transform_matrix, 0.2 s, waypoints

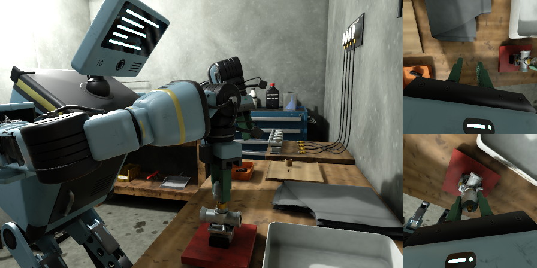R 559 -94 135, 0 0 -100, 72 -69 0, 34. L 558 166 219, 32 -6 -95, -17 -99 1, 32. Base. Camera 760 -640 376, -40 90 -18, 91 40 -3
right matrix: 0.692 0.722 0.002 0.559 0.722 -0.692 -0.005 -0.094 -0.002 0.005 -1.000 0.135; gripper: 0.034
left matrix: 0.934 -0.168 0.316 0.558 -0.157 -0.986 -0.062 0.166 0.322 0.008 -0.947 0.219; gripper: 0.032
base: 0.000 0.000 0.000

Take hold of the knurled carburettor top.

right matrix: 0.692 0.722 0.002 0.559 0.722 -0.692 -0.005 -0.094 -0.002 0.005 -1.000 0.120; gripper: 0.025
